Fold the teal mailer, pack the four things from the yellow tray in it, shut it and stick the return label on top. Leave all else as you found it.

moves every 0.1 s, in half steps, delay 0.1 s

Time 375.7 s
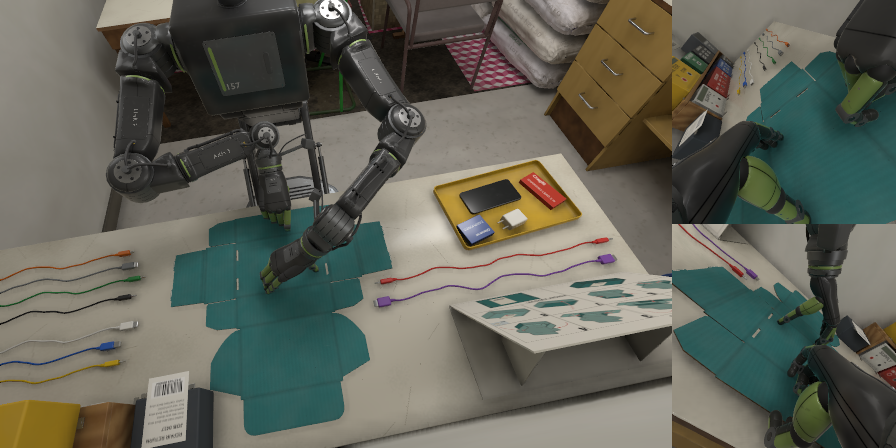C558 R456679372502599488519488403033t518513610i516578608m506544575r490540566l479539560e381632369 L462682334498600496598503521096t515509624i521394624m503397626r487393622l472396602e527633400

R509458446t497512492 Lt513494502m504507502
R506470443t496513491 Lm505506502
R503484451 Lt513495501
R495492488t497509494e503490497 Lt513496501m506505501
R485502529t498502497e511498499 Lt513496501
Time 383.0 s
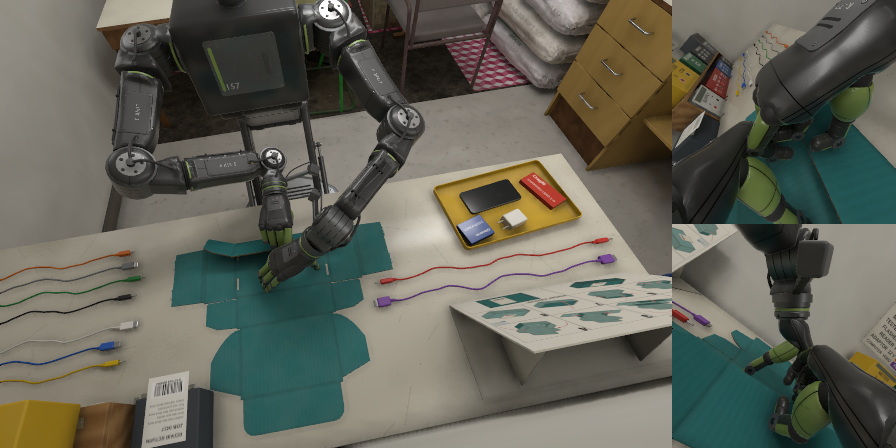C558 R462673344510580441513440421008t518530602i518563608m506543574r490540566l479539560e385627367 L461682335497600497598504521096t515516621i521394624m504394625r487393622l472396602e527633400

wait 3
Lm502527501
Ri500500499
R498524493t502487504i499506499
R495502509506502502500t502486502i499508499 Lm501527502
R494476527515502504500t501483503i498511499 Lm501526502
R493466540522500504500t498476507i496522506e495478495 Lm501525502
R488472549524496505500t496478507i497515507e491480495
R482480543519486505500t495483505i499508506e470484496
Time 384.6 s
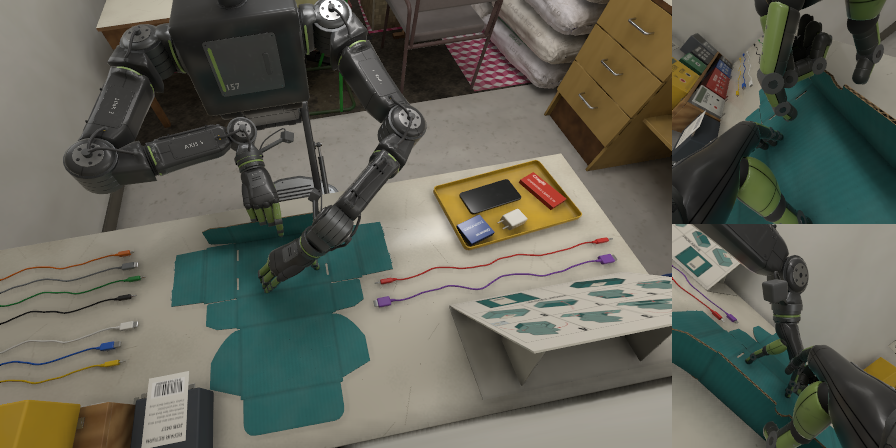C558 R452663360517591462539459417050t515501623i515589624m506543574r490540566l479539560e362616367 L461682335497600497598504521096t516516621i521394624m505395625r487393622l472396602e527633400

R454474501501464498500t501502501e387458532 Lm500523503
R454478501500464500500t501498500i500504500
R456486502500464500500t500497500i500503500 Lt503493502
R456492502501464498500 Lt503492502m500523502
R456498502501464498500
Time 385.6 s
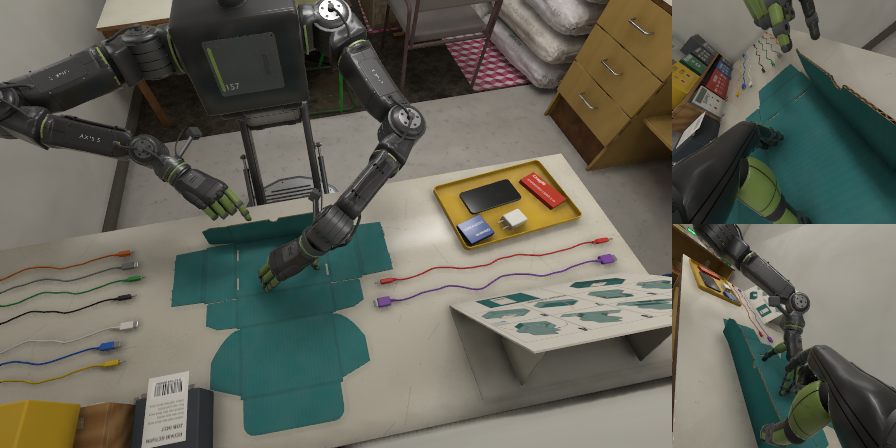C558 R427658363540590480581456461053t515500624i515594625m506543574r490540566l479539560e317602396 L461682335497600497598504520096t516515621i521394624m504395626r487393622l472396602e527633400

R460514495501466496500 Lt503491502
R462514495499468496500e500464508 Lm500520502
R474512497501478498500e496492507
R490510499
hold
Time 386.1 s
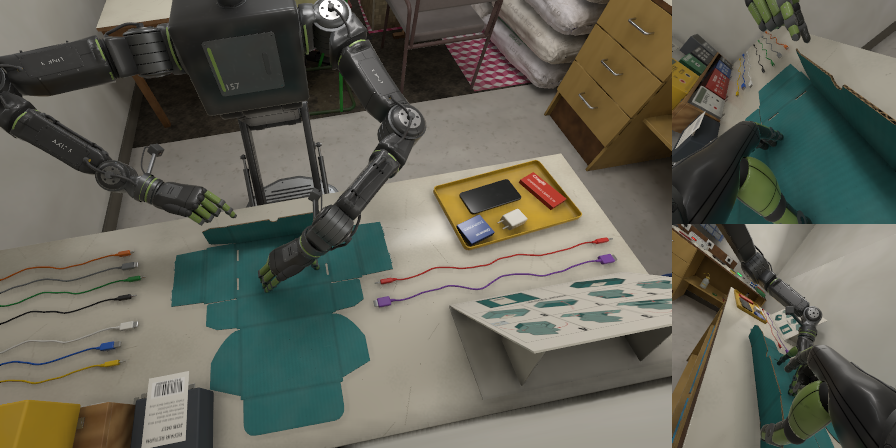C558 R417661363546588490587453483053t515500624i515594625m506543574r490540566l479539560e316594399 L461682335497600497598504520096t516515621i521394624m504395625r487393622l472396602e527633400

Lm500519502
Lm500519503
hold
R505500497 Lm500518503
R507502498
hold
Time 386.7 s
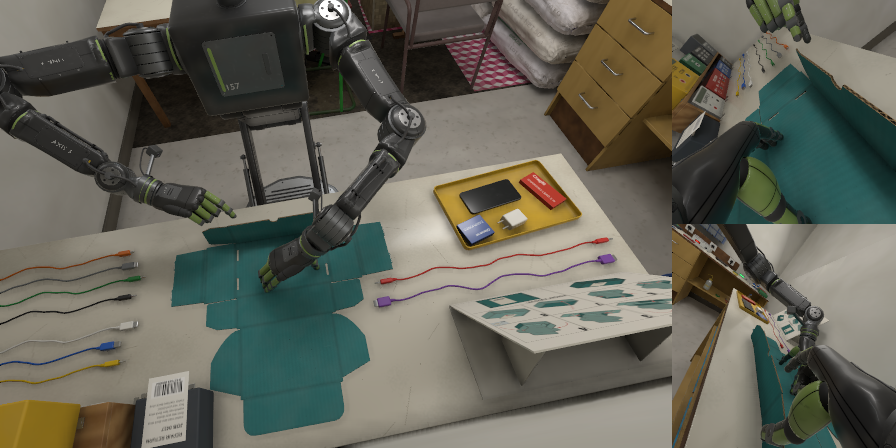C558 R418661363546588491587453483053t515500624i515594625m506543574r490540566l479539560e316594398 L461682335497600497598504520096t516515621i521394624m504395626r487393622l472396602e528633400

hold
R503500497 Lm500518502
hold
Lm500517502
hold
hold
Lm500517503
hold
Lm500516503
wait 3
R505542489
R506576479500498500500
R504562455
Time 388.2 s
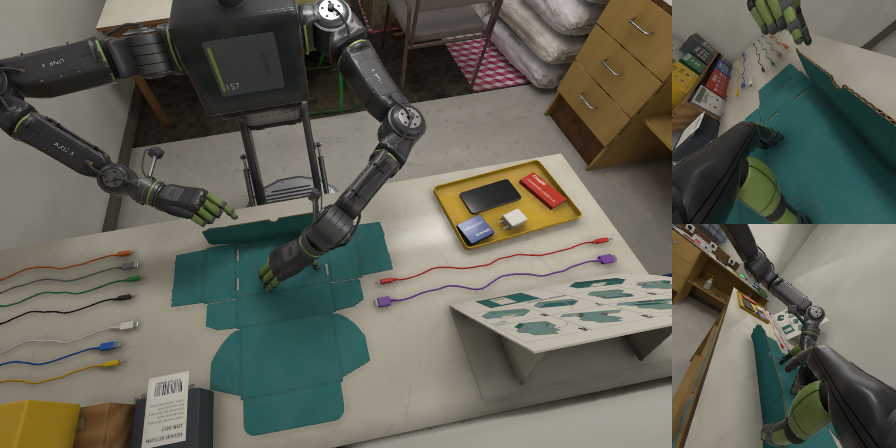C558 R419668362546588491587453483053t515500624i515594625m506543574r490540566l479539560e318601395 L461682335497600497598503521096t515514621i521394624m504394625r487393622l472396602e527633400

R506530433501496502500
R521518427503486505500i502488503 Lm501516503
R534508431501478504500i502484504e566492437
R545500450499472504500i502486503e563504445 Lt503493502
R557494468497468503500t486508501i502490501e567506448
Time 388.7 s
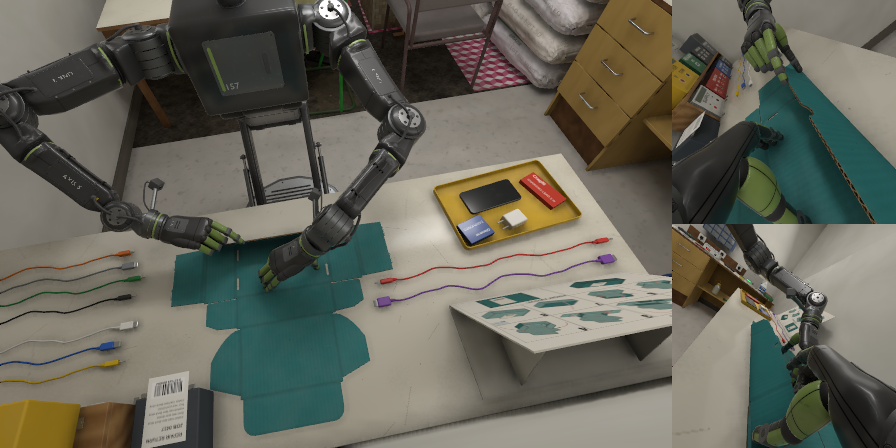C558 R423671347548588498588452494061t532492623i514593625m506543574r490540566l479539560e330601383 L461682335497600496598504521096t515514621i521394624m504394625r487393622l472396602e527633400

R569488482496472501500t481511503i501496501r500500499 Lm501515503
R576486495494480500500t479516503i500495500m500500497r500500498l500500498
R571490514495490505500t485505502i499506499m500501500r500501500l501500500
R563494528494500507500t485505501m500500501r500500501l501500500
R551496539495504505500t486511501i500507499r500500501l500500501 Lm500513503
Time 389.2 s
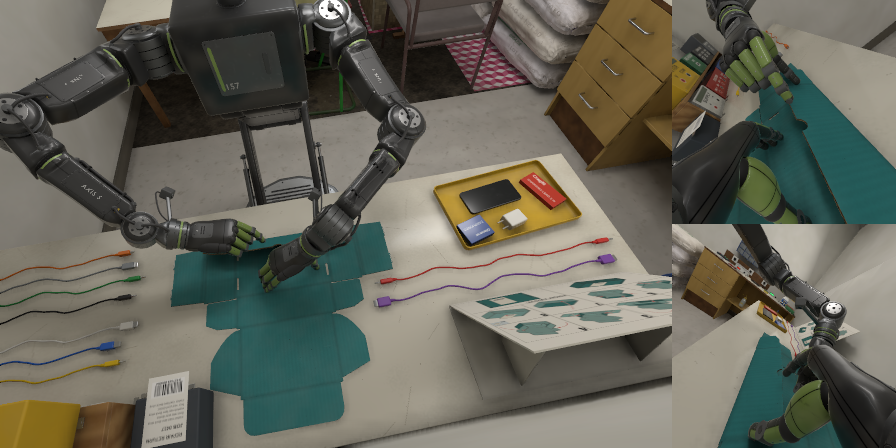C558 R439668349542591505590458508063t526488623i515588626m506544573r490540565l479539559e343596374 L461682335497600497598504521096t516515622i521394624m505395625r487393622l472396602e528633400

R540500542498502501500t484519502i500503500 Lt503493501
R527500529t486522501 Lt503494501m499507503
Rt490525501 Lm499503503
Rt495526501 Lt504495501m498499503
Rt497528501 Lm498497502
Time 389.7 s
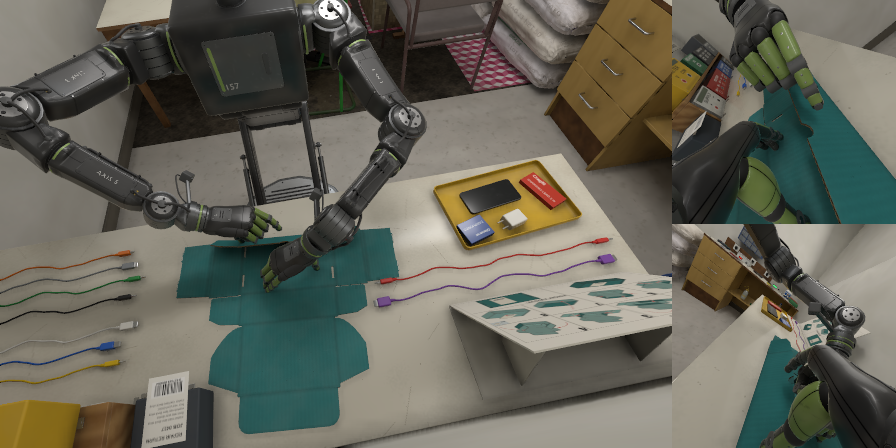C558 R443668355539592503592461506065t510489622i515593626m506543575r490540566l479539560e345595374 L461682335497600496598504521096t515513622i521394624m505404626r487393622l472396602e528633400

Rt498529500 Lm498495502
Rt498527499 Lm499491502
Rt499528499 Lm499489502
Rt499526499 Lm499487501
Rt500525499 Lm499484501
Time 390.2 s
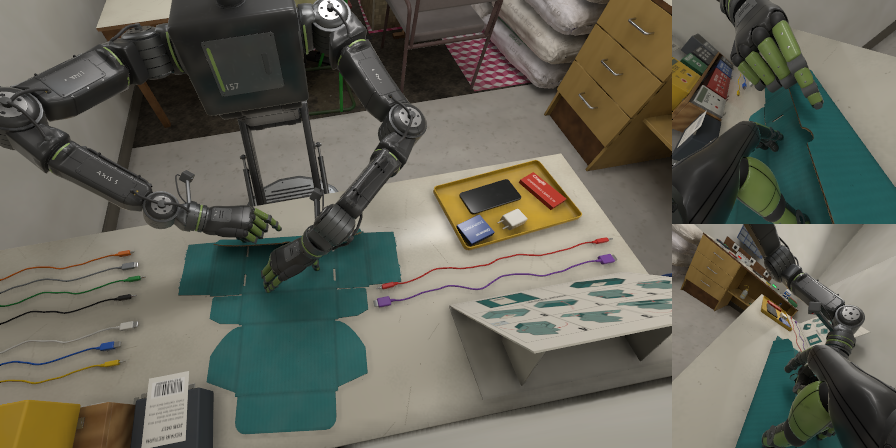C558 R443668355539592502592461506057t512496624i515593626m506543575r490540566l479539560e345595374 L462682335497600496598504521096t514512622i521394624m504405626r487393622l472396602e528633400

Lm498482500
Rt501525499 Lm498480500
Lm498478499
Lm498477499
Rt502526500 Lm498475498
Lm498475497
Rt502526500 Lm498476496
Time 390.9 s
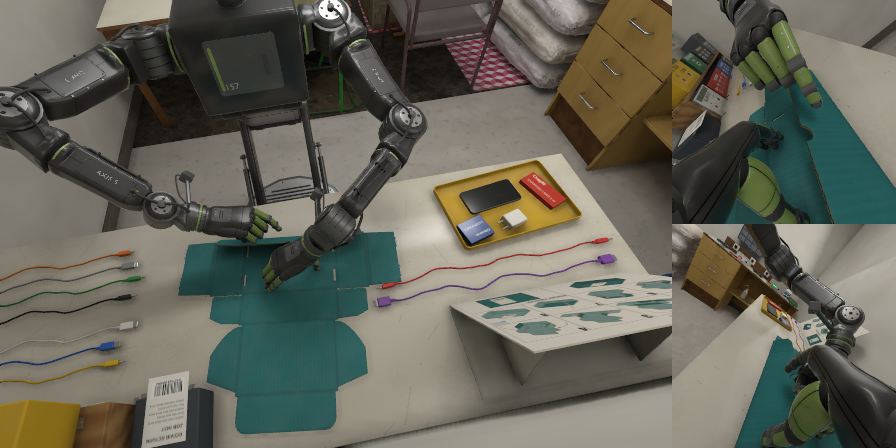C558 R443668355539592502592461506056t513497624i515593626m506543575r490540566l479539560e345595374 L462682335497600496598503521096t514511622i521394624m503392626r487393622l472396602e528633400

Rt501525500
Lm500501500
Lm501505501
Lm501507502
Lm502510503
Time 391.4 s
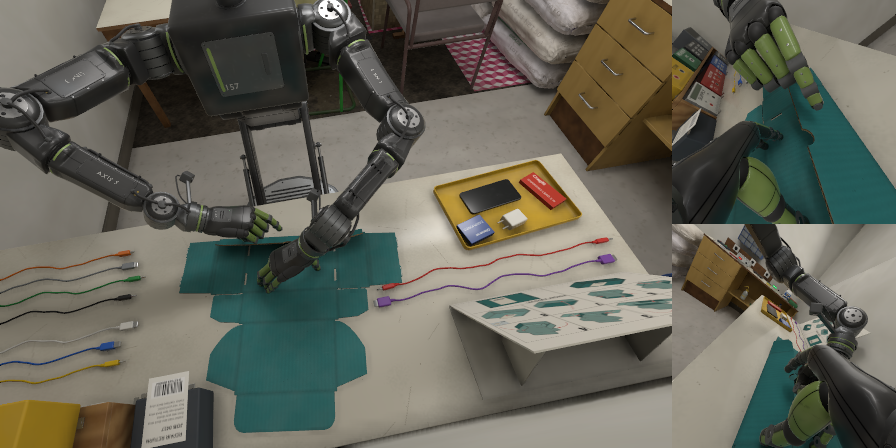C558 R444668355539592503592461507057t514497624i515593626m506543575r490540566l479539560e345595374 L462682335500600498598500521096t513514621i521394624m503380622r487393622l472396602e527632399

Rt501526500 Lm502512503
Li500502501m502515504
Rt501527501 Lm502517504
Lm501518504
Lm501520504
Lm501521504
Rt501528500 Lm501522504
Lm501523505
Lm501524505
Li500499500m501525505
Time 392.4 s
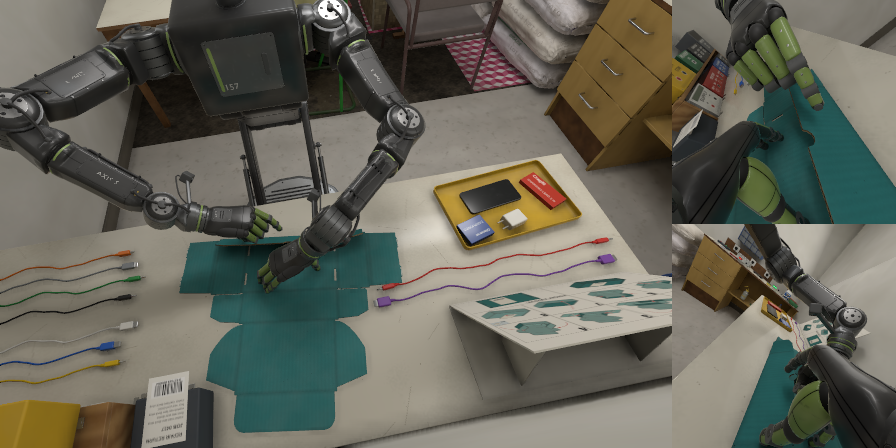C558 R444668355539592503592461507057t514497624i515593626m506543575r490540566l479539560e345595374 L461682335499600497598502520096t514515621i521396625m504386623r487393622l472396602e527633400

Rt501529500 Lm501526504
Lm501527504
Lt505492502m501528503
Li500498499m500529503
Li500497499m500529503
Lm500529503
Lt505491502i501495498m500529503
Rt501526499 Li500498499
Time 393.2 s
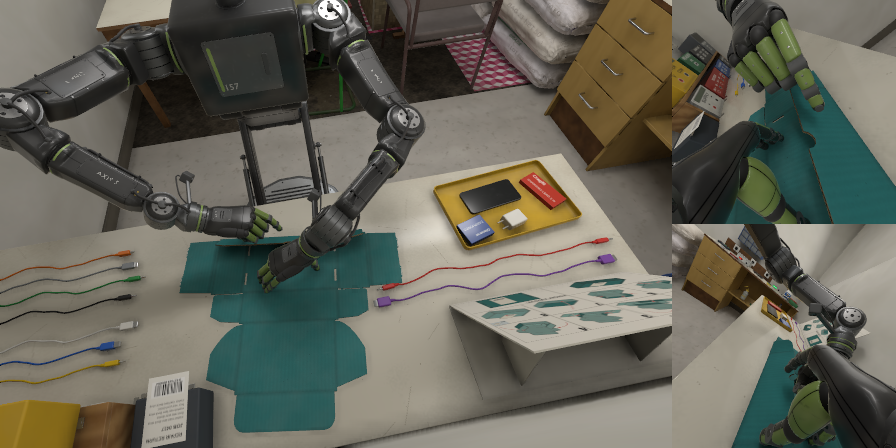C558 R444668355539592503592461507053t515500625i515593626m506543575r490540566l479539560e345595374 L461682335497600497598503520096t514515621i521394624m504394625r487393622l472396602e527633400

Li500501500
Li500499500
Rt500525499
Rt500524499 Lm501525503
hold
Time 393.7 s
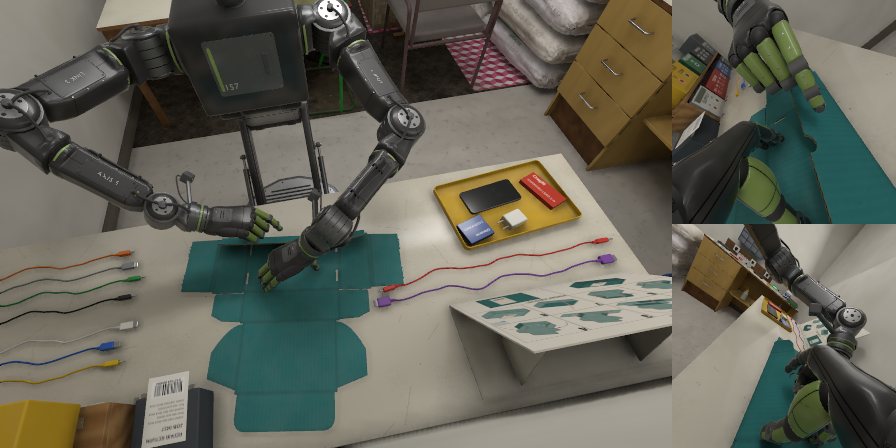C558 R444668355539592503592461507053t515501625i515593626m506543575r490540566l479539560e345595374 L461682335497600497598503520096t515515621i521396625m504394625r487393622l472396602e527633400

Rt500523499
Lt504492502
Rt500523499
hold
Rt500522499 Lm500524502
hold
Lt504491502
hold
Rt500521500 Lm500523502
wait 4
R509498498501500498500t499521500 Lm500522502
hold
Rt499520500
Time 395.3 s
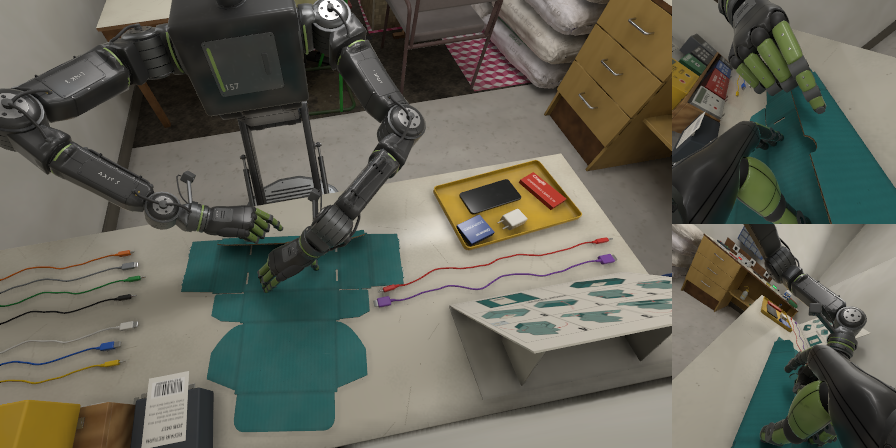C558 R444668355539592503592461506054t515499625i515593626m506543575r490540566l479539560e345595374 L461682335497600497598504520096t515515621i521395625m504394625r487393622l472396602e527633400

hold
Lt504492502
Rt500520500
hold
Lm501521502
hold
Rt500519500
hold
Lm500520502
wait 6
Rt500518500 Lm500519503
hold
hold
Lt504493502m500519502
hold
hold
hold
hold
Rt500518501 Lt504493501m501518502
hold
hold
Lm500518503
hold
hold
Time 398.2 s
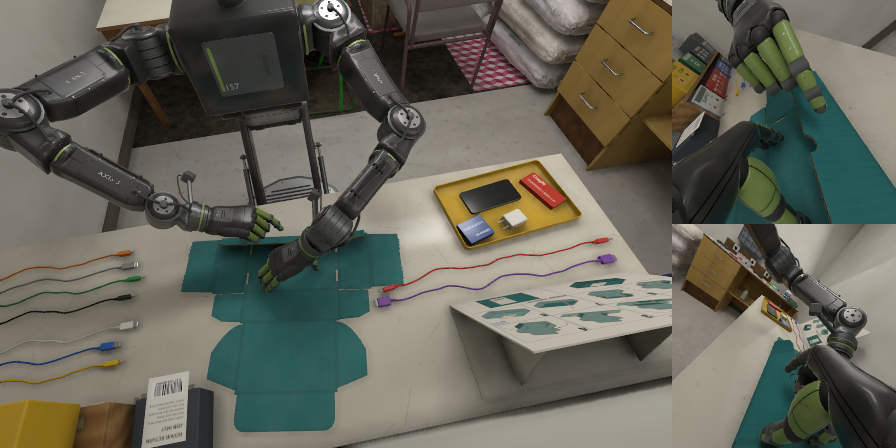C558 R444668355539592503592461506055t515499625i515593626m506543575r490540566l479539560e345595374 L461682335497600497598503521096t515514621i521395625m504393625r487393622l472396602e527633400

hold
hold
hold
Rt500518500 Lm500519503
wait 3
R483490495500510492500 Lt504494502
R460482493501522488500
R454474495499530489500
R462470504498532493500t499505500
R473472513499534496500t498497500
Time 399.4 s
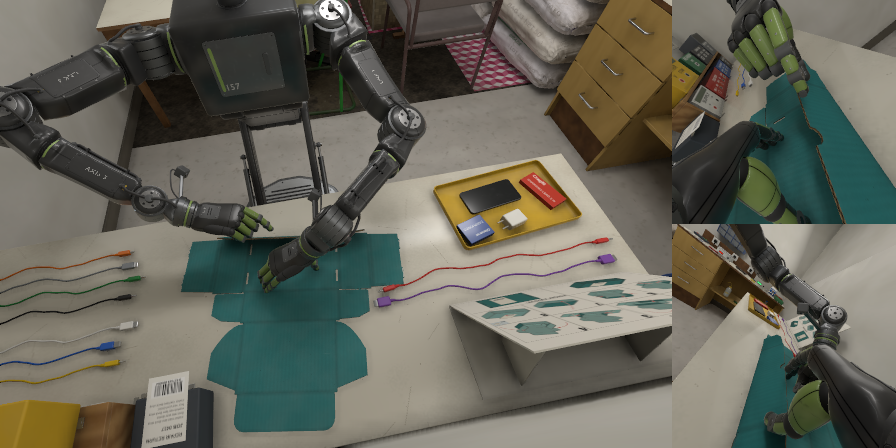C558 R437664355545589495589455491037t516517625i515593626m506543575r490540566l479539560e331598382 L461682335497600497598503520096t515514621i521395625m504394625r487393622l472396602e527633400

R482474520501536498500t498493500
R484486520501534498500t498490500
R484496520500532500500t499489500 Lt504494501
R484502518500532500500t500490500
R485502517500530500500t501493499
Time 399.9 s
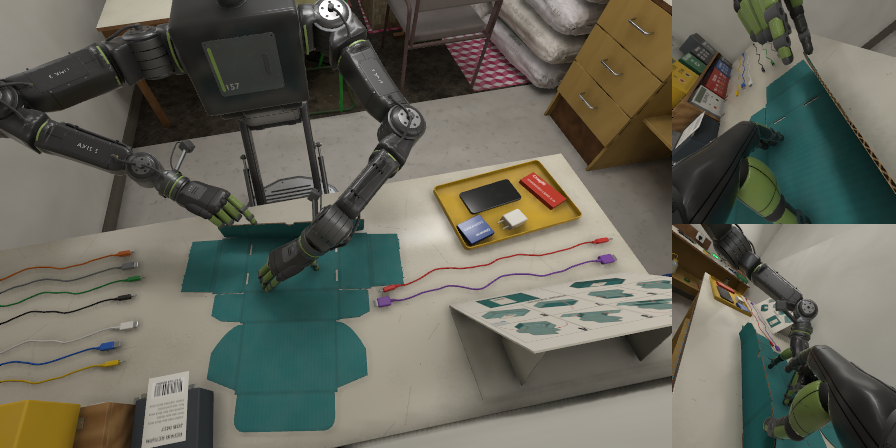C558 R431660360542588480580453463048t514505625i515593626m506543575r490540566l479539560e321603391 L461682335497600497598503520096t515514622i521395625m504394625r487393622l472396602e527633400

R485504517500528500500
R487506515499526502500
R493504509499516502500
R500502500500506500500
hold
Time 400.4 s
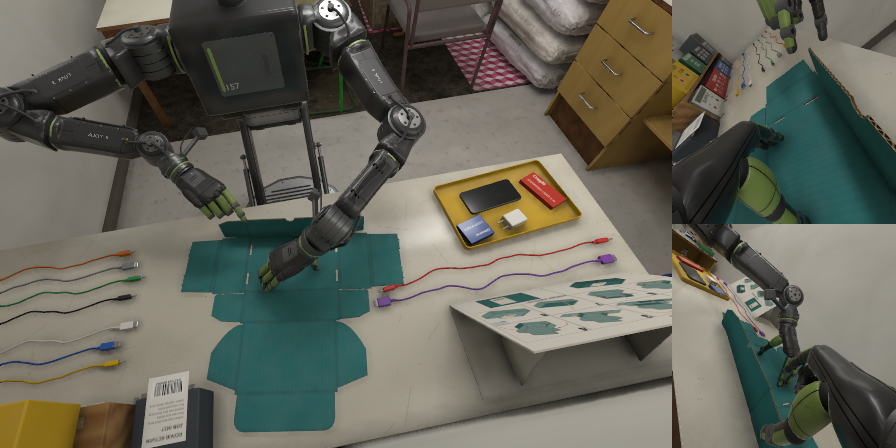C558 R427661364537588471571453447053t515500624i515593626m506543575r490540566l479539560e318608394 L461682335497600497598503521096t515514621i521395625m504393625r487393622l472396602e527633400

hold
R502500499
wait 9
L510544509
R501496502 L510536509
R498492506500498500500 L507526510506498493500
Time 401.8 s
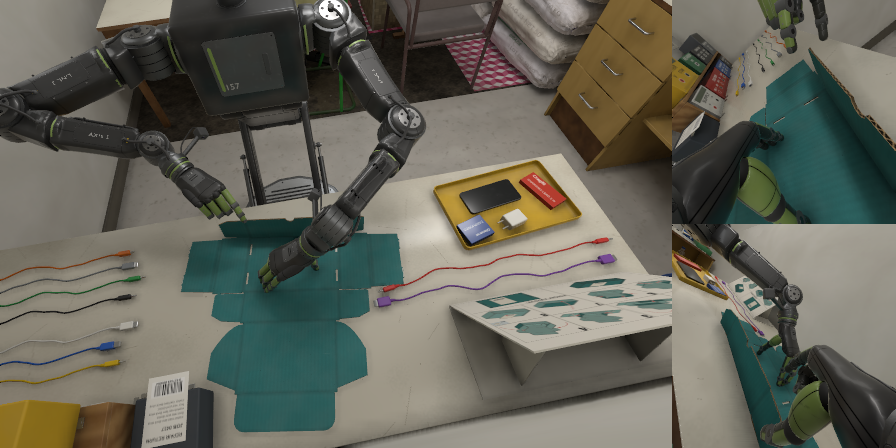C558 R427661364537588471570453447053t515500624i515593626m506543575r490540566l479539560e318608394 L461682335497600497598503520096t515514621i521395625m504393625r487393622l472396602e527633400

R485494500500494500500 L499524512506492493500
R473498494502490501500 L490526514505488495500
R467500491502488501500 L487526515505486495500
R468500489500486500500 L485526517506486493500m502512501
R468500489500486500500 L483528516506488493500m502508501
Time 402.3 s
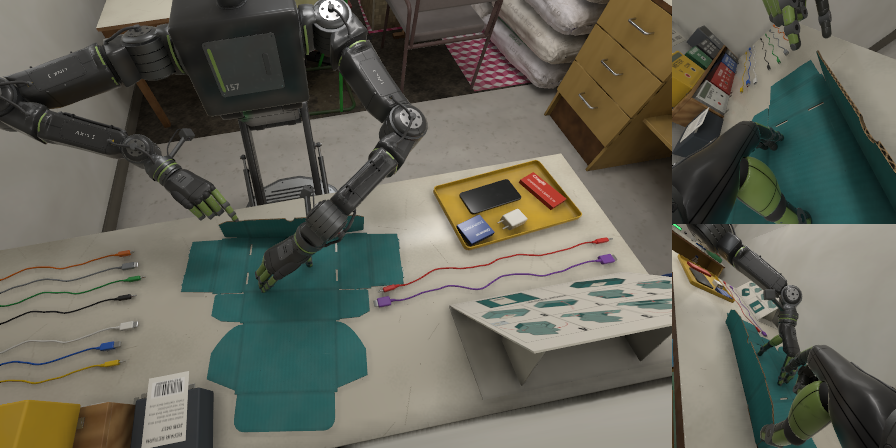C558 R420660363540588475575453454053t515500624i515593626m506543575r490540566l479539560e312606403 L457681336497600497595504531094t517510622i521395625m502405626r487393622l472396602e528633401

R470500489500488500500 L482528518506490493500m503503501
R477498492500490500500 L484528518506492493500m503499501
R483498493500492500500 L489524518507494496500m504496501
L496504513507500496500m504492502
R502500501500502500500 L509486505505508495500m504489501
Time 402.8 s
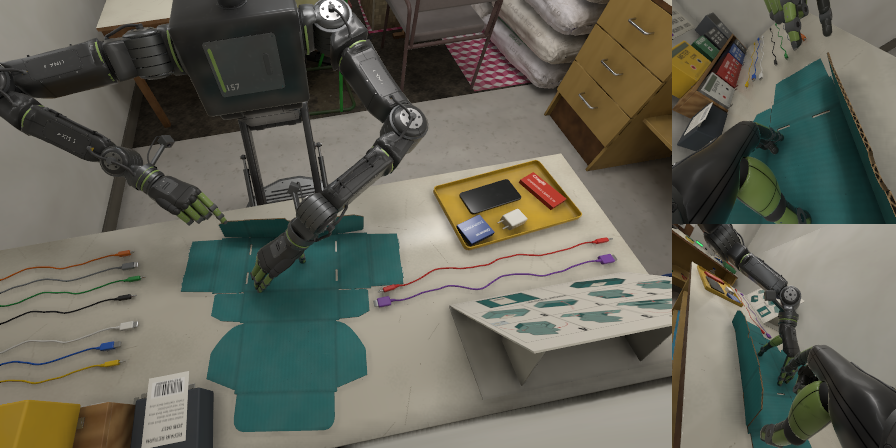C558 R414660361542588479579453460053t515500624i515593626m506543575r490540566l479539560e310602407 L454681338498600498593502538092t518509622i521395625m504407626r487393622l472396602e528632400

L528480481504522495500t498502501m503488501
R503498505 L543480464501530498500t497503501m500490499
L532488476500522500500t497503500m498494499
hold
hold
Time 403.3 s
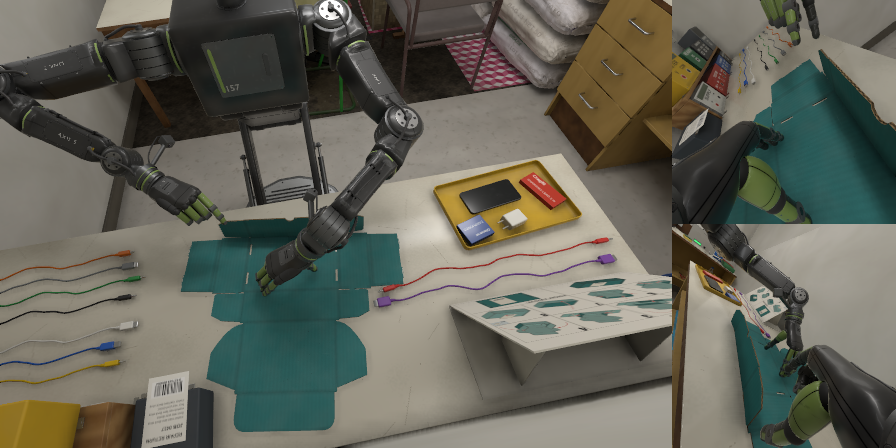C558 R415660361542588478578453459053t515500624i515593626m506543575r490540566l479539560e310602407 L461678332500600500598500521096t515512623i521395625m505394626r487393622l472396602e525630398

hold
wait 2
R501498502 L503498503
R500496506 L503500503
L503500503
hold
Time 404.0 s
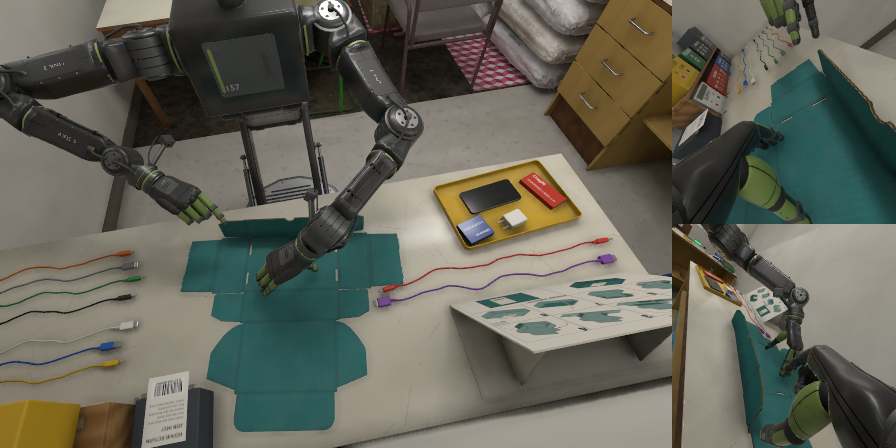C558 R414660361542588478578453459053t515500624i515593626m506543575r490540566l479539560e309602408 L461678332500600500598500522096t515512623i521395625m505393626r487393622l472396602e525630398

hold
R504498499501514504500t500503500i500497500
R507498498504530507500t500508496i500490490
R510500501504536507500t500508493i500489487
R515498500502536507500t500505493i500496492
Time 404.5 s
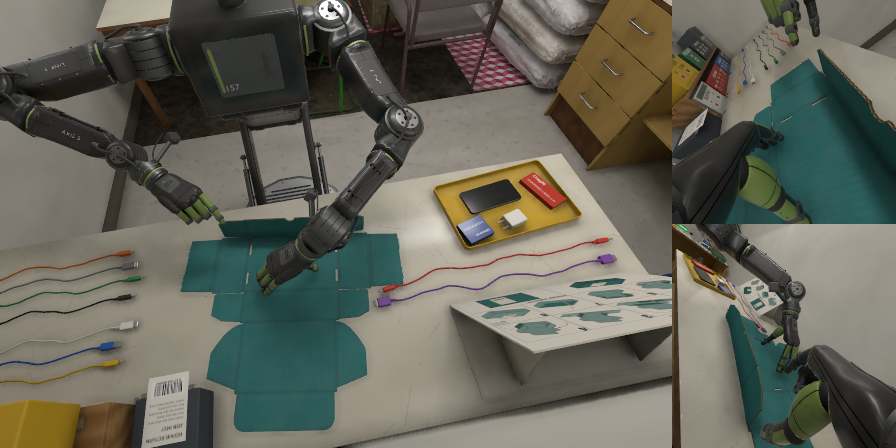C558 R415660361535590475573456447043t515506622i515585621m506543575r490540566l479539560e311605405 L461678332500600500598500522096t515512623i521395625m505393626r487393622l472396602e525630398

R517496499505536505500t500502494i500498493
R516498496505530505500t500505493i500500499
R511500497503518505500t500506499i501494498m500500499r500500499l500500499
R506500500t499502497i500499498r499500500l501500500
Rt500502500i501497499
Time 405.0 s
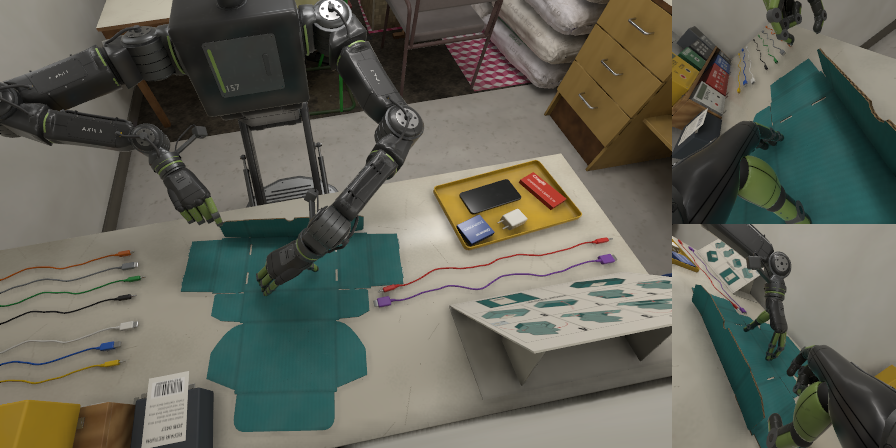C558 R418660359525592471559462429033t515513614i515579613m506543574r490540566l478539559e317606395 L461679332500600500598500522096t515512623i521395625m505393626r487393622l472396602e525630398

R501498502500500500500t501508498i501493499m500500497r500501498l500500498
Rt500500499i500500499m500500501r501500500l499500500
Rt500503499i500497498m500500499r500500499l500500499
R504498501501502502500t500498495i500503496m500500502r500500501l501500501
R526498495510510509500t500499499i500501500
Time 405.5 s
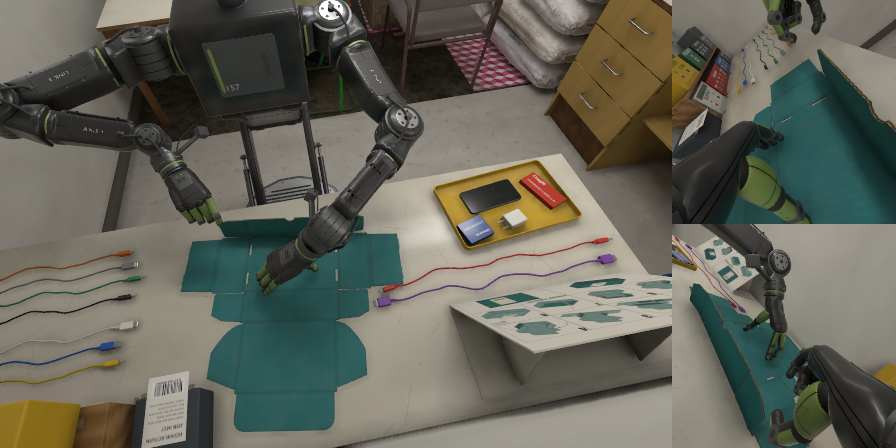C558 R418660359524593471559462429028t515517612i516576610m506543573r490540565l478539559e318605394 L461678332500600500598500522096t515512623i521395625m505393626r487393622l472396602e525630398

R551498488518516516500t500505498i500496499m500500498r500501498l500500499
R560498486522522517500t501500497i500501499m500500501r500500501l500500501e606460414
R557500491520526516500t501501496i501498498m500500501e604462428
R549500495519526514500t501499497i501498499e599472445 Le501494498
R542498499516528511500t500502499i500499500e587480458
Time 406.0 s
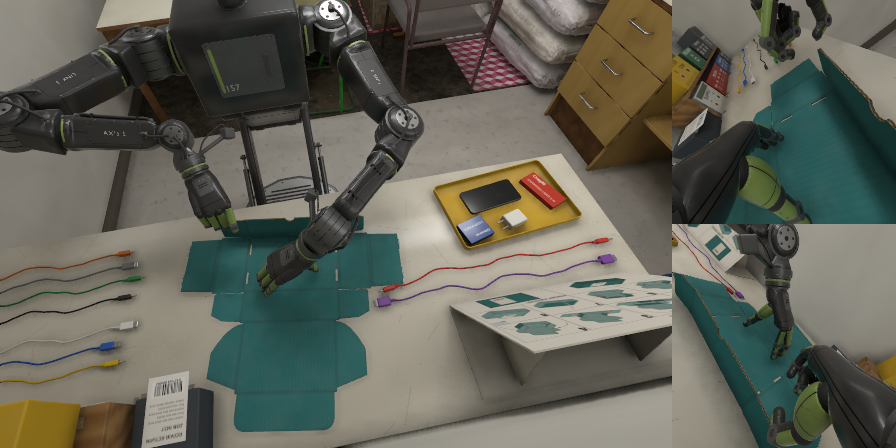C558 R431661357508599485547483414027t516518607i516575608m506543574r490540566l479539560e343597374 L461679332500600500598500522096t515512623i521395625m505393626r487393622l472396602e525630398

R532498505512532508500t500504499i500496499m500500499r500500499l500500499e578486468
R526502511511534505500t500503500i500499500m500500499r500500499
R521502514510534503500t500503500i501495499
R518502518508534502500t500500501i500501501r500500501
R513504518506532502500t500501500i500497500r500500499
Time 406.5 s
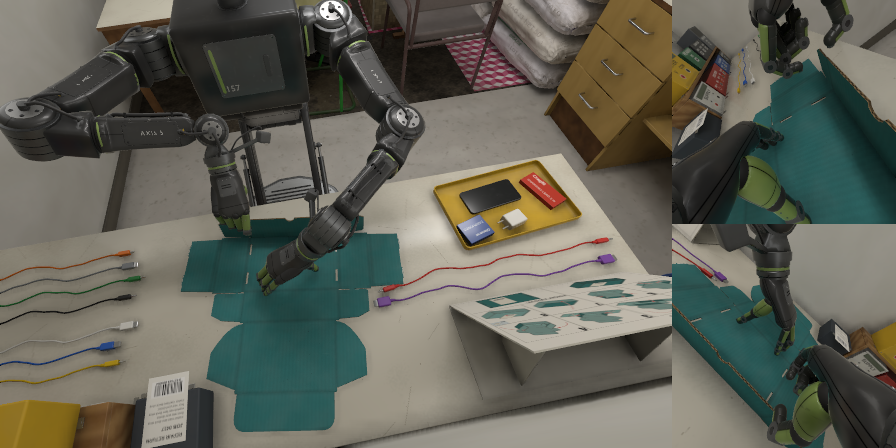C558 R438662359501600497519496402020t516522606i517570607m506543574r490540565l478539559e362596368 L461678332500600500598500522096t515512623i521395625m505393626r487393622l472396602e526630398

R510510517506528502500t501504500i500496501m500500501r500500501l500500501
R506522510504518501500
R501534502t501504500r500500501
R499538498t500499500e505518497
R499534498t500502499i501496498m500500499r500500499l501500499
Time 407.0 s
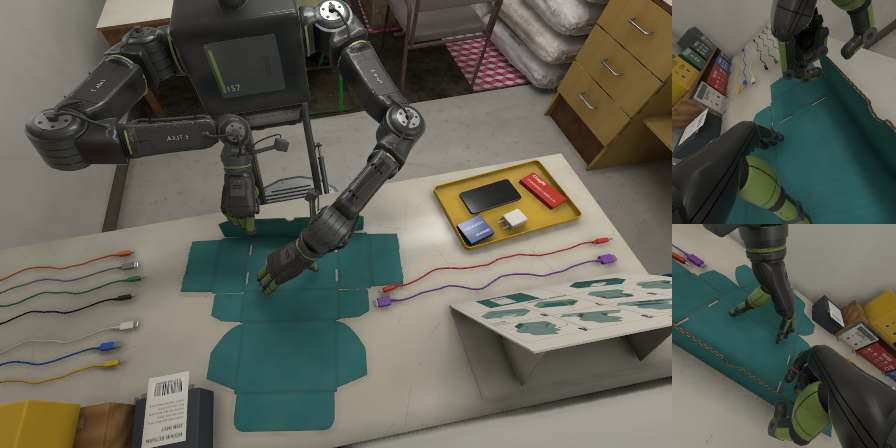C558 R440668362500600500502500400014t517526606i517567608m506543574r490540566l478539560e369600366 L461679332500600500598500522096t515512623i521395625m505393626r487393622l472396602e526630398

R500518500t500502500i500499500m500501500l501500500
Rt500502500i500497499m500500499l501500499
Ri499502501m500500501l500500501
Rt501504500i501495500l500500501
Rr500500501l500500501
Rt500504500
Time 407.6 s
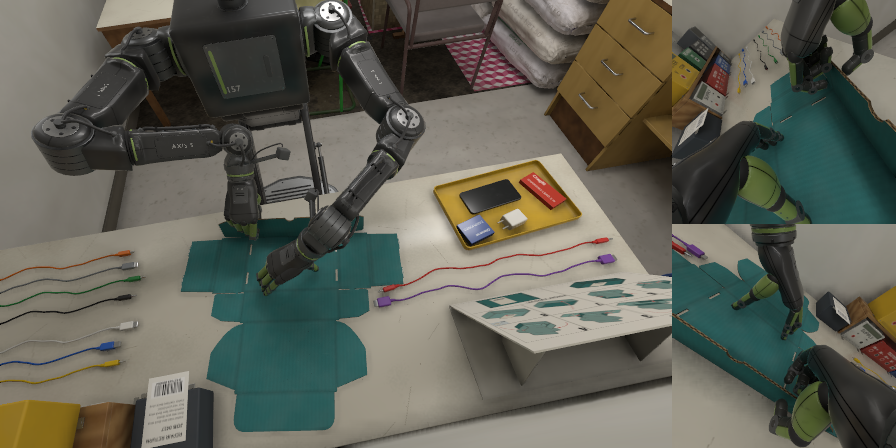C558 R440672361500600500502500400009t517529606i518563608m506543575r490540566l479539560e369602366 L461678332500600500598500522096t515512623i521395625m505393626r487393622l472396602e526630398

Rt500503500i500495500l500500499
Rt500503500i500495500
Ri500495500
Rt500503500i501495500
Rt500503500i501495500
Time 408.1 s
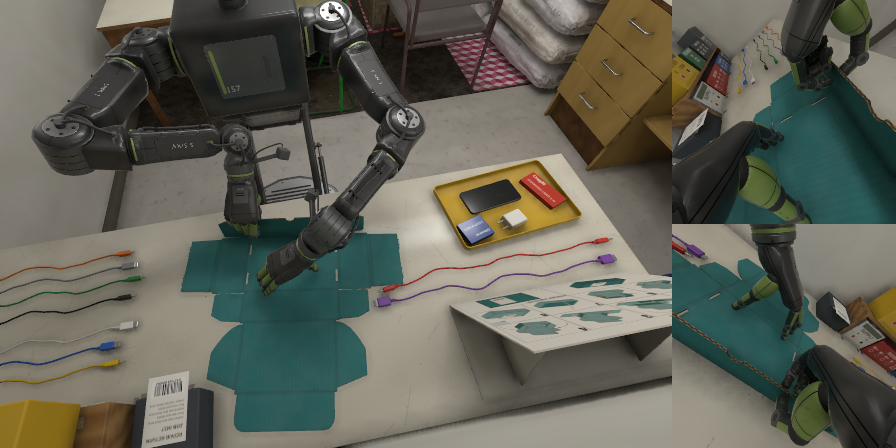C558 R440672361500600500502500400001t518534606i519556608m507543575r490540566l479539559e369602366 L461678332500600500598500522096t515512623i521395625m505393626r487393622l472396602e526630398

Rt500504500
Rt500500499i500499499m500500499r500500499
Rt501505496i501496496m500500497r500500498l500500499
Rt502511493i502491493r500500497l501500497
Rt502514492i503488492m500500497r500500497
Ri502489493m500500497r500500497l501501497
Rt502514493i503488493m500500497r500500497l501501497
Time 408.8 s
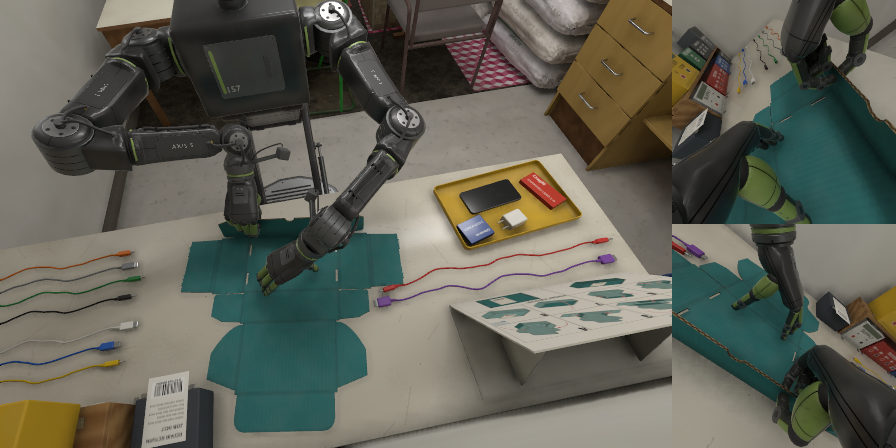C558 R440672361500600500502500400000t518536605i519551606m507544572r490540563l479539557e369602366 L461679332500600500598500522096t515512623i521395625m505393626r487393622l472396602e526630398

Ri503488492m500500497r500500497
Rm500500497r500500497l500500498
R498498501i503487491m500500497r500500497l500500498
hold
Rt501514492m500500497r500501498l500501498
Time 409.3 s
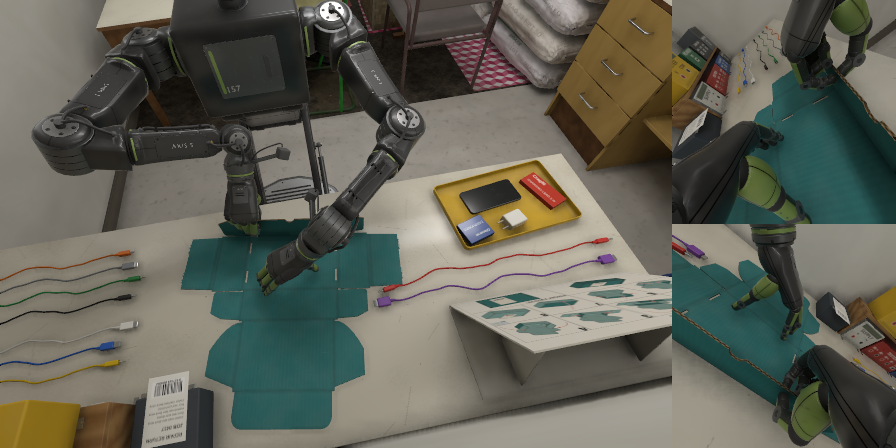C558 R440672361500600500502500400000t518537606i519551607m507544567r491540559l479540553e369602366 L461678332500600500598500522096t515512623i521395625m505393626r487393622l472396602e526630398

hold
hold
R484498499500494500500m500501498r499501499l500501499
R467498499500488500500
R461498497500484500500
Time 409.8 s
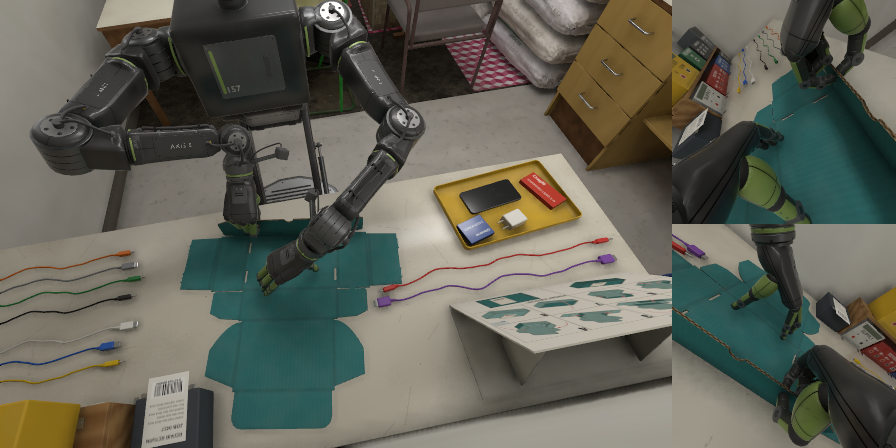C558 R438672361500600500505500400000t518537606i519551607m507545564r490541557l478541551e364601366 L462679332500600500598500522096t515512623i521395625m505393626r487393622l472396602e526630398

R462498495500484500500m500500499r500502499
R468498497500486500500
R473498499500490500500t501511494i502490493r500501500e461492512
R485498500502494501500t500504498i501496498r500499500
Rt500499500i500501500m500500501
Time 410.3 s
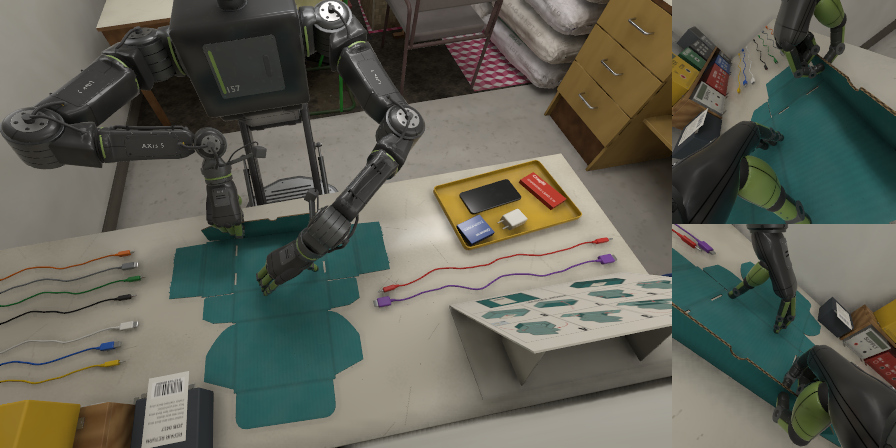C558 R429672360500600500517500402000t518537606i520551607m507545563r490543556l478542551e353600370 L461678332500600500598500522096t515512623i521395625m505393626r487393622l472396602e526629398

Rt500496500i499503500r500499500
Rt500494500i499505500
Rt500489501i498516500m500499505r500500503l501498502
Rt499490502i498513500m500497505r500499503l500498505
Rt500495500m500500506r500499507l500499504
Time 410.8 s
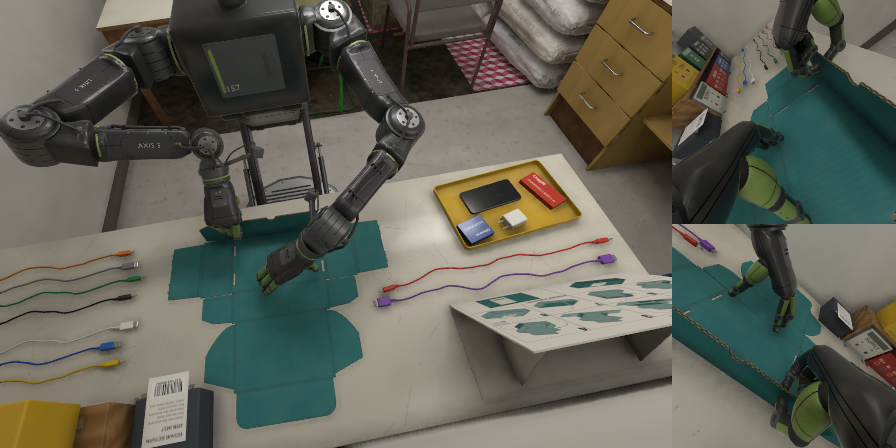C558 R429672359499600500518500402010t518528606i518561607m507544566r490541558l479540552e353600370 L461679332500600500598500522096t515512623i521395625m505393626r487393622l472396602e526630398

Rt500502499m499500506l500499503
Rt500503499l500501503
Rt499495500i499507500m500500504r500500502
R499492502498498499500t498489501i498511500m500500502r500500502l500500503
R497482503498494499500t499495500i499505500r500500502
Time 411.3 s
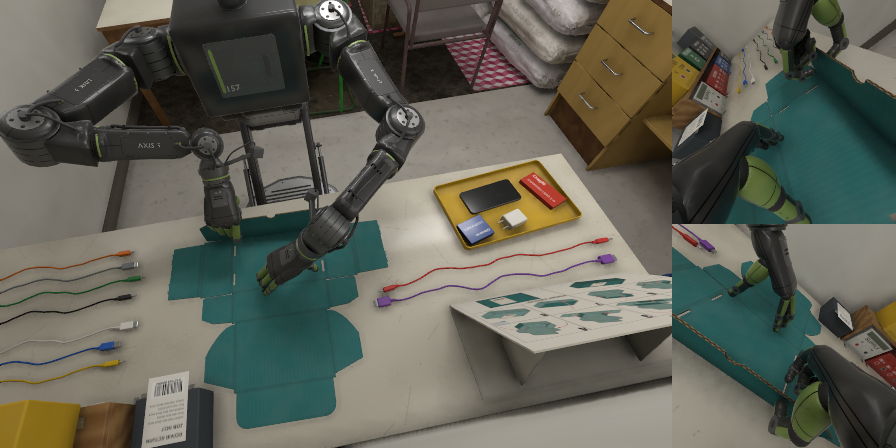C558 R429672360499600500518500402018t517524606i517570607m506544574r490540564l478540557e353600370 L461678332500600500598500522096t515512623i521395625m505393626r487393622l472396602e526630398

R490460506496484499500t499490506i499512509
R484446506494472498500t499489512i499510514
R481456503491468495500t499488513
R482474499491468495500t499493508i500505506
R484486498491468495500t498498503e443498534 L499498502
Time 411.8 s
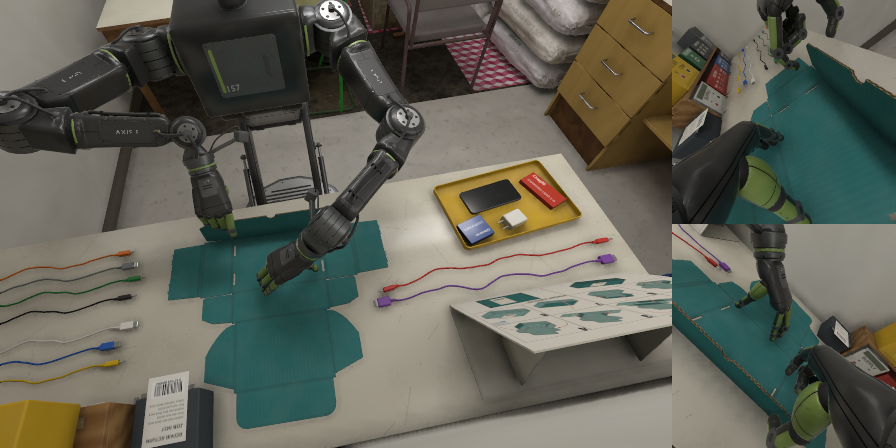C558 R426662360502600494538494408042t515508619i515586621m506544574r490540566l478539559e339595377 L461678332500600500598500522096t515512623i521395625m505393626r487393622l472396602e526630398

R485490494490468493500t499500501e442502537
R486490492488470492500t501499500
R485492494488470490500
R485494494489470488500t501499500
R483496495489470488500t500498502i500505503
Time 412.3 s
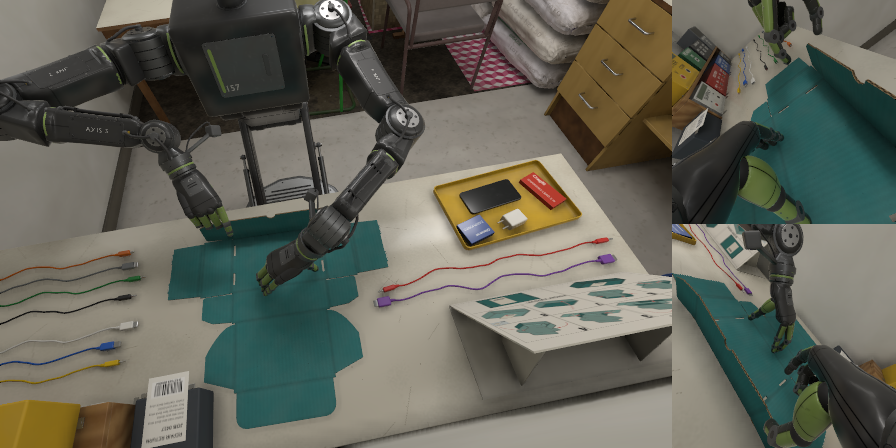C558 R422659357512598485563481425045t515506621i515588622m506544574r490540566l478540559e324598388 L461678332500600500598500522096t515512623i521395625m505393626r487393622l472396602e526629398

R482498499489472487500t502495504
R483500501487472486500t503495503i500504502
R483502508488474484500t502496502
R482502512490474483500t498499500
R484504514491476481500
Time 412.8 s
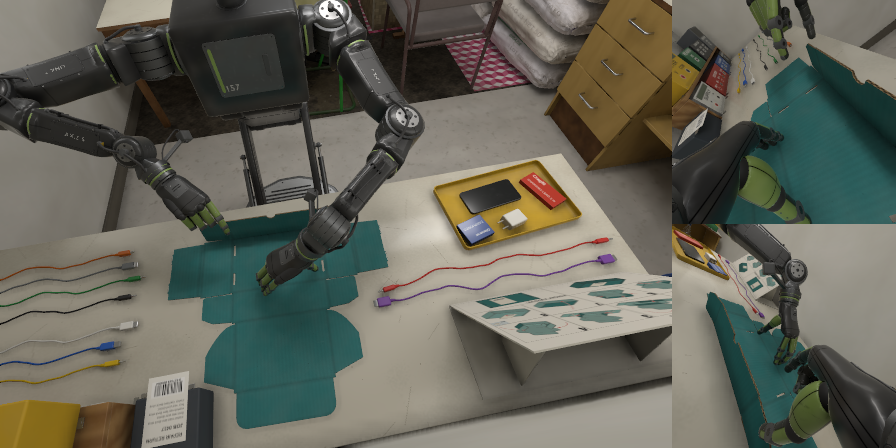C558 R417659357529593479577464447054t518500625i515593625m506544574r490540566l478540559e313603402 L461678332500600500598500522096t515512623i521395625m505393626r487393622l472396602e526629398

R485504515489480480500
R490504512493488488500
hold
hold
hold
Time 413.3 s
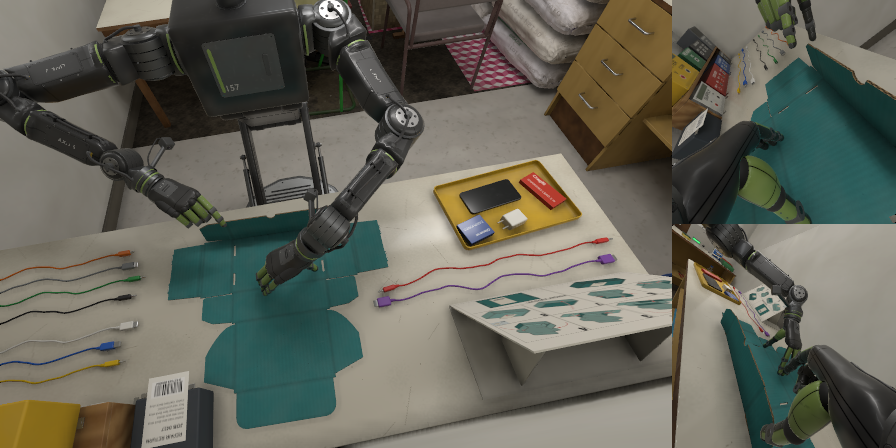C558 R414660359542588478578453459053t515500624i515593625m506544574r490540566l478540559e310605407 L461678332500600500598500522096t515512623i521395625m505393626r487393622l472396602e525629398

hold
hold
hold
R503498503
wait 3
R499520502 L498516508500504500500
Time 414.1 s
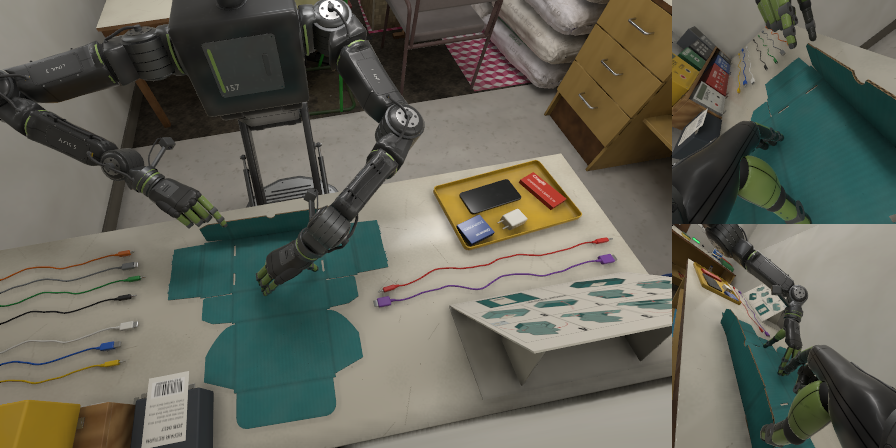C558 R415660359542588478578453459053t515500624i515593625m506544574r490540566l478540559e310605407 L461678332500600500598500522096t515512623i521395625m505393626r487393622l472396602e525629398

R499542502 L495534511500508500500
R500546500 L495534511
R500538500500498500500 L501532513m499500500
R501526498 L502536515
R502518494500496500500 L502538513m501498501
